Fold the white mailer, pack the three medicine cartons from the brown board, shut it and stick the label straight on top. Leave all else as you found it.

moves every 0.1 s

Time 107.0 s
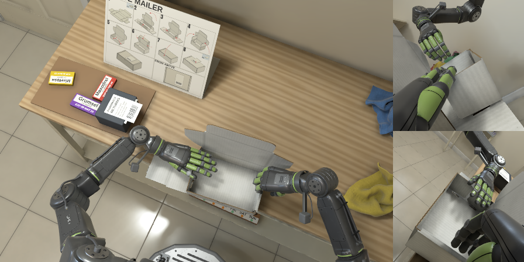C567 R558786321496600501405496530023t515528624i521565625m505565625r488566622l473568609e608758250 L497811342546584473418553524028t550395575i526357597m504347602r482355598l461378586e408774309

R500505500 Ll497500499
R499510500 Lt503501500
R499512500 Ll497500499
R501512500 Lt502500500l497501499
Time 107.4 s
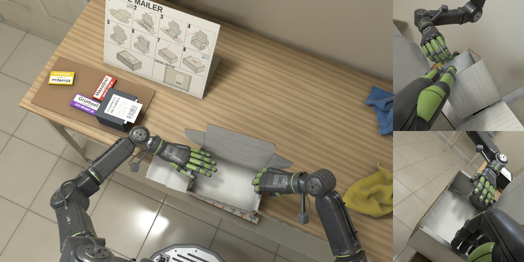C567 R558789322495600502405495530022t515528624i521565625m505564623r488566622l473568609e607760249 L497811342546584473418552524028t550395575i526357597m504347602r482355598l461377586e408774309

R503515499 Lt501500500l497501498
R505518498m499502503
R506517498 Ll498503500
Rm499505506 Ll499499497
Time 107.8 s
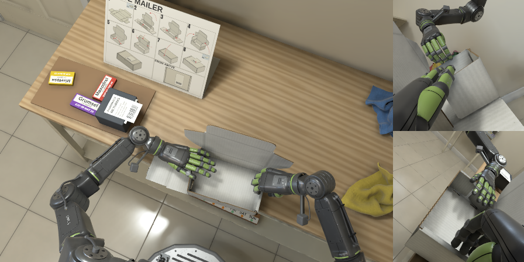C567 R557790322494600503405494529020t515528624i521565625m504561620r488566622l473568609e607761248 L496812341545584471418552523027t549393573i526357597m504347602r482355598l458379584e408774309

Rm499507507 Lt503502502l500499499
Rm499508508 Ll501499500
Rm499509508
Rm499510509 Lt503503502l501501502
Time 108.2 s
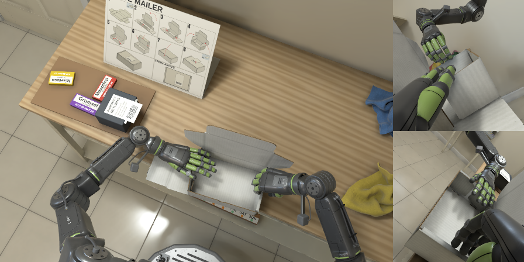C567 R557790322494600504405494529020t515528624i521566625m504561621r488566622l473568609e607761248 L496812341545584471418552523027t550394574i526357597m504347602r482355598l459377583e408774309

Rt500498500i500502500m499513509r500502500l500502500 Lt504503502l501501502
Rt500486500i500514500m498523509r500514500l500512500 L503502500t503502502l501501502
Rm498527508r500512500 L506502498
R504510499497500498500m498530508r500510500l500509500 L507497497t502501502l500501502
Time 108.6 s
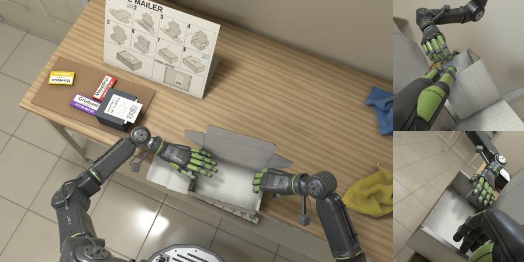C567 R558790322495600503405494530041t515516624i521578625m504565622r487577622l473578609e607761248 L498812341545584471418552523028t550395575i526357597m504347602r482355598l460377585e409774309

R502502500m498533506l500505500 L505490498t501501501l500501502
R500493502498499498500m498535505 L503484500t502501500
R498483503m500506499e502489509 L501480501t503500499l500499500
R487478505497500499500m501488498 L490479497501495499500t504500499l500499499
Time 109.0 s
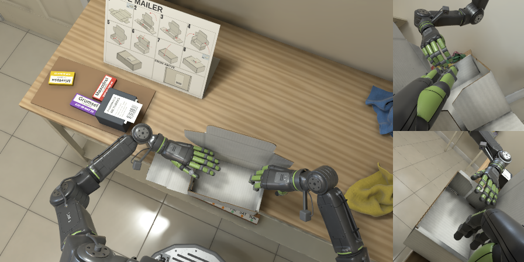C567 R558786323496600501404496529058t515514624i521579625m503594628r487579622l473582609e608758250 L499805341545585471417551522029t554396575i526357597m504347602r482355598l460377585e408772310

R470480508493503498500m502484498 L476478494501488497500
R460493510493504498500m501489498 L469480492502483496500
R461510511495503498500 L469483491502482496500l500501501e453479469
R469525509 L471486490502483496500t500500499l500501501
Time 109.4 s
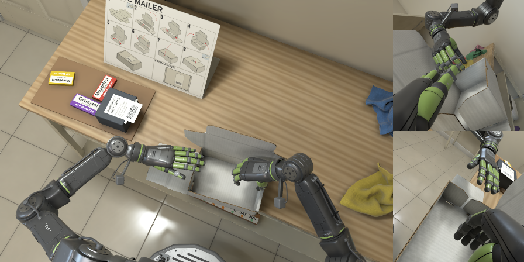C567 R544785327499600492406501533051t515514624i521579625m504580626r487579622l473582609e601758262 L487798339553583484416555505029t556396575i526357597m504347602r482355598l461380589e389765299

R479534506 L474488490502483496500t499500500l499497496
R489535502 L477491489502483496500l499496495
R495530500 L478493489502484497500
R498525500 L479496488502484497500
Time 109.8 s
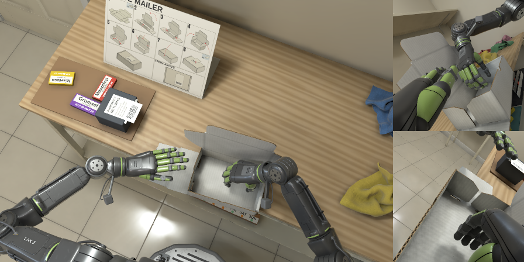C567 R537800329499600491406502533051t515514624i521579625m504579626r487579622l473582609e595764263 L476793336560580502421560486029t555396575i526357597m504347602r482355598l460379588e374755284

R499519499 L481498487502484496500t501500500
R500515499 L481499486502483496500
R500514498 L482500486502482496500l500501501
R501511499 L483501486502482496500
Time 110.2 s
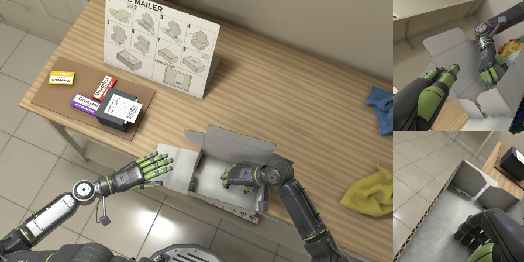C567 R536807329498600492406501533050t515514624i521579625m504578625r487579622l473582609e594767262 L467793330562575524433566466029t556396575i526357597m504347602r482355598l461380589e370755263

L485502486502483497500l500498497e507509446
Rm500502501 L487504486502483497500e513510446
L488507486502482497500e522515442
Rm500502502 L490511486502482497500e533519439
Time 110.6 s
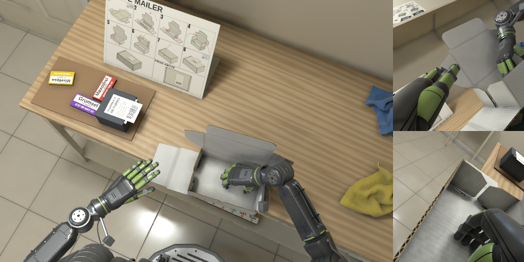C567 R536808329498600493406500533050t515514624i521579625m504578624r487579622l473582609e594768261 L461794325557572540446569453029t556396575i526357597m504347602r482355598l461380589e377760238

Rm499503502 L491514485502483496500e544520439
R502505498 L492517485503483496500e555519441
Rm499503502 L493520485502483496500e565517444
Rm500503503 L494523485502483496500e573513451
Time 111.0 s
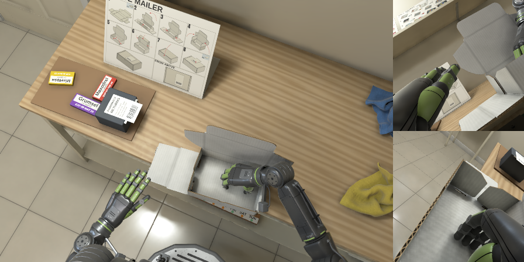C567 R536808329498600493406500533050t515514624i521579625m504578624r487579622l473582609e594767261 L456803318547566559466575443029t556396575i526357597m504347602r482355598l461380589e401769211

Rm500504503 L495527485502482497500e573508462
R502505499 L497522487501485497500e555502476
R502505499498500499500 L499511494
hold
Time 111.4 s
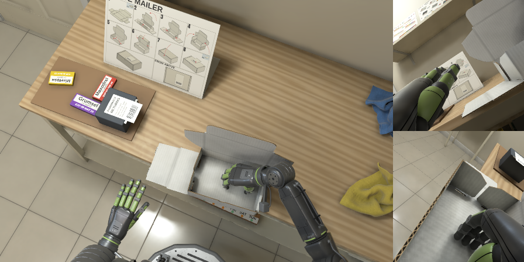C567 R537807329497600493406500533051t515514624i521579625m504579625r487579622l473582609e594768261 L455810314538563567479577440029t556396575i526357597m504347602r482355598l461380589e424770200

hold
R501506499m500504502
hold
hold
L501500502
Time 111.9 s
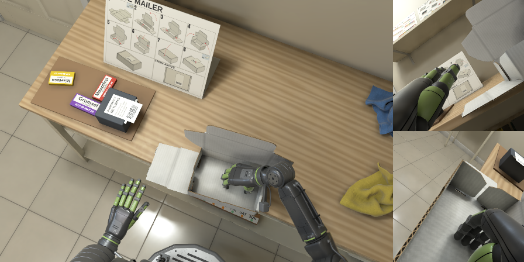C567 R537807329497600493406500533050t515514624i521579625m504579625r487579622l473582609e594768261 L455810314538564567479577439029t556396575i526357597m504347602r482355598l461380589e424770200

Rm500505502
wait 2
Lt502501501i500501502
Rm499506502 Lt515514508i499508509m500505506r500501502
Lt522542526i497519518m500517514r502510509l501499499
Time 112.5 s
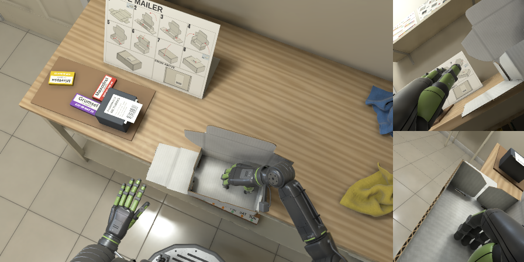C567 R537807329497600493406500533050t515514624i521579625m504579625r487579622l473582609e594768261 L455810314538564567479577439031t560399577i526359599m504348603r482355598l461380589e424771201

Lt505571542i495528522m500529519r503521517l505506506
Lt465589542i496528518m500534515r504524517l508511510
Lt444576525m500527509r503521512l509513511
Rm500506502 Lt451548506i499510504m500517504r502515507l506508506
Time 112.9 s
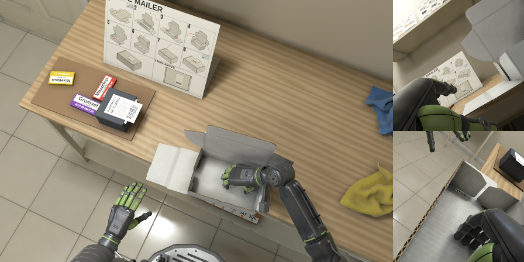C567 R537807329497600493406500533050t515514624i521579625m504579625r487579622l473582609e594768261 L455810314538564567479577439079t555478623i522388622m504381622r486378616l468389598e424771201

Lt477523497m500508502r501512504l503504503
hold
Lt495503499
hold
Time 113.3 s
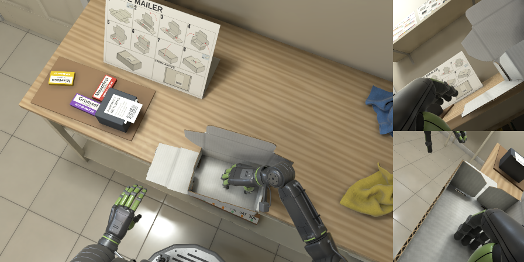C567 R537807329497600493406500533050t515514624i521579625m504579625r487579622l473582609e594768261 L455810314538564567479577439096t519512623i521394624m504393625r487392621l472395602e424771201

Lt496500500
Rm500507502
hold
hold
hold
hold
hold
hold
hold
hold
hold
hold
hold
hold
Rm499507503
hold
hold
hold
L500500501
hold
hold
Rm500507502
hold
Rm500508502
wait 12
Rm499508501
hold
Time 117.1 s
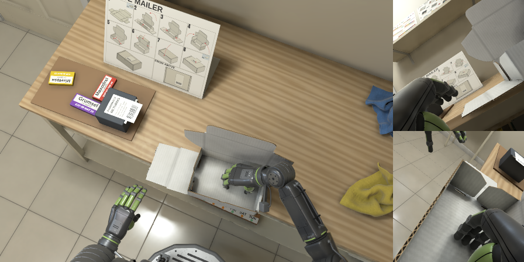C567 R537807329497600493406500533051t515514624i521579625m504580625r487579622l473582609e594768261 L455810314538564567479577439096t515512623i521394624m504393625r487393621l472395602e424771201

L501503502
Rm499507502 L504518505e501509508
L508534508e499517516
Rm500506503 L507540509500499500500e499519518
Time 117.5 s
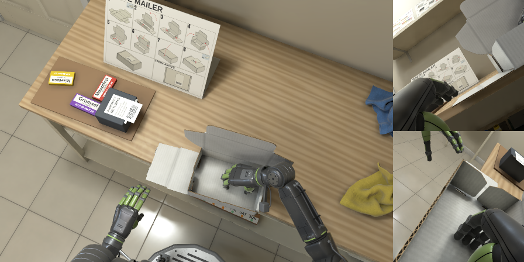C567 R537808329497600493406500533051t515514624i521579625m504580624r487579622l473582609e594767261 L457820316539563567479577440096t515512623i521394624m504393625r487393621l472395602e424775204

L505538508e499517518
L505529511
L507519517
L507509521
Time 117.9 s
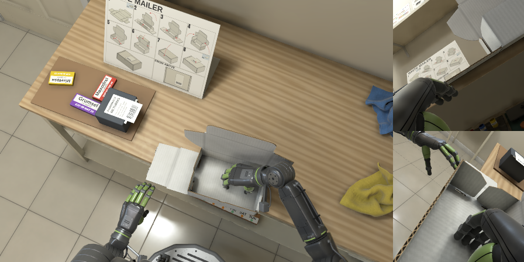C567 R537807329497600493406500533051t515514624i521579625m504579625r487579622l473582609e594767261 L459831321538563568479577440096t515512623i521394624m504393625r487393621l472395602e425782212

L507501521e504512514
L504490514500501500500e498504506
L500480506500502500500
L498474502499504501500
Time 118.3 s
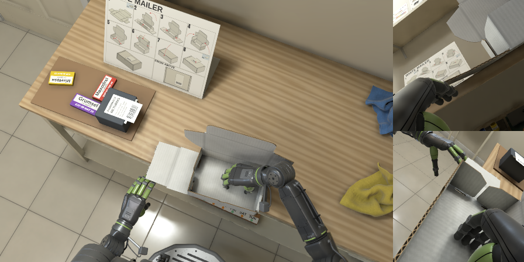C567 R537807329497600493406500533051t515514624i521579625m504579625r487579622l473582609e594767261 L461826327539564566478577440096t515512623i521394624m504394625r487393621l472395602e423784216

L497472501498507501500
L498471501497511501500
L500471502497514502500
L502473504497516502500e446482529
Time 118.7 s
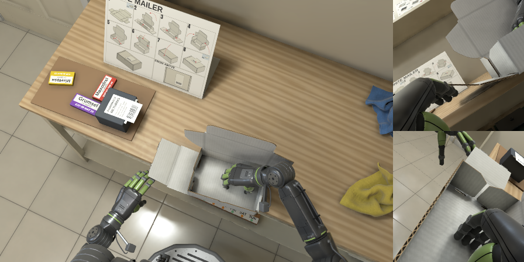C567 R537807329497600493406500533051t515514624i521579625m504579625r487579622l473582609e594767261 L460814327549567556465573442096t515512623i521394624m504394625r487393621l472395602e402778221

L502476505497517502500m499499500e452481535
L503479506497517503500e455479540
Rm499508503 L505481506498517504500i500500501e459476545
L507482506498517504500e464474548
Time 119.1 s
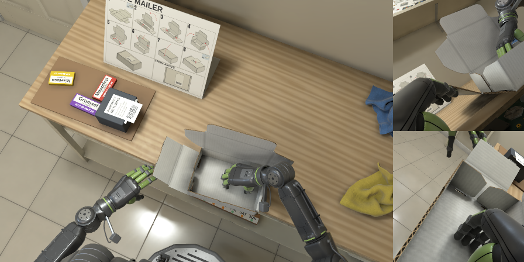C567 R537807329497600493406500533050t515514624i521579625m504579625r487579622l473582609e594768261 L462805329557572539447569450096t515512623i521395625m503393625r487393621l472395602e382768239

L508482507498517505500i500499500m501500500e472475548
L509482508499517505500e479477547
L511483509499517505500i501497499e484478548
Rm500509503 L512485509499516506500i501496499e489477548
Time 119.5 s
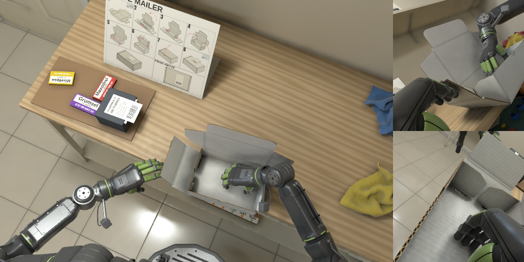C567 R536807329497600493406500533050t515514624i521579625m504578625r487579622l473582609e594768261 L466798332560577522431563465096t515512623i521396625m504393625r487393621l472395602e372758260

L512487509500516506500e494477547
Rm500510502 L511488509501516506500i501496499
Rm499510502 L511488509501516507500
L512489509501516507500
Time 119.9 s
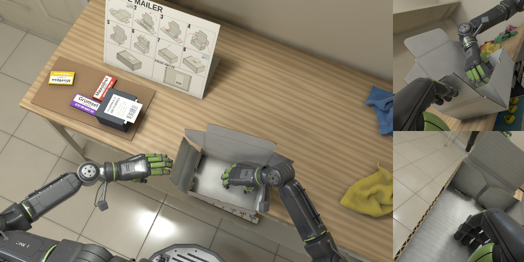C567 R537807329497600493406500533050t515514624i521579625m504579625r487579622l473582609e594767261 L470793335555583508418556485096t515512623i522395624m504393625r487393621l472395602e370748280

L512489510501516507500i500497499
L513490511502516507500e515510528
L514490511502515508500e519518526
L515490510501515508500e522517528
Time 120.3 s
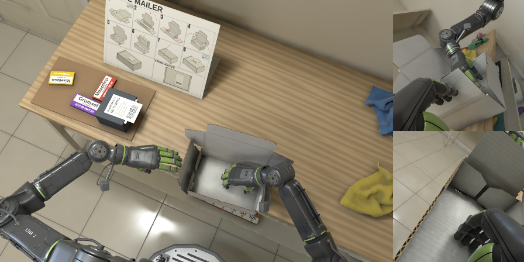C567 R537807329497600493406500533050t515514624i521579625m504579625r487579622l473582609e594767261 L475790339546589497411546506096t515512623i522393624m504393625r487393621l472395602e376750294

L516490510502515508500
Rm499511502 L517491510502515508500i499499499
L516492509501514508500
L510495505501509505500
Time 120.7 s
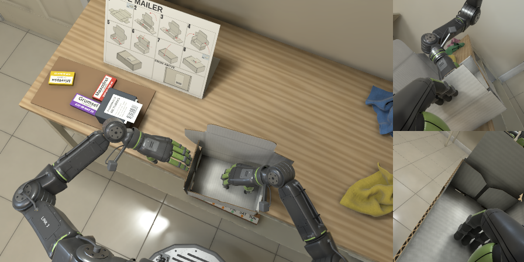C567 R537808329497600493406500533051t515514624i521579625m504579625r487579622l473582609e594767261 L482787343534594490410535527096t515512623i521394623m504394625r487393621l472395602e389756307

Li499500500
Rm498510503 L500499499i500502501
Li500502501
Li501500500
Li500499500
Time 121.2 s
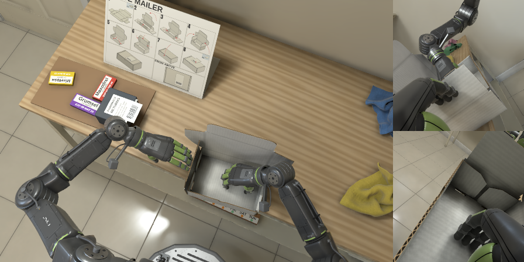C567 R537807329497600493406500533051t515514624i521579625m504579625r487579622l473582609e594768261 L482787343533594490410535528096t515512623i521395624m504394625r487393621l472395602e390757308

hold
Rm499511503 L501499499m499499500
hold
hold
hold
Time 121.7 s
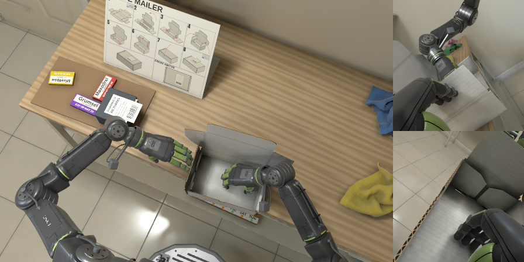C567 R537807329497600493406500533051t515514624i521579625m504579625r487579622l473582609e594768261 L482787343533594490410535528096t515512623i521394624m504394626r487393621l472395602e390757308

L510496496500501500500t500495501i500504501m500505499r500506500l500504502
L519494494500502500500
L520497493t500492501i500507501m500505500r500506500
Rm498511504 L518500494500500499500t500493501i500505500m500506501r500506500
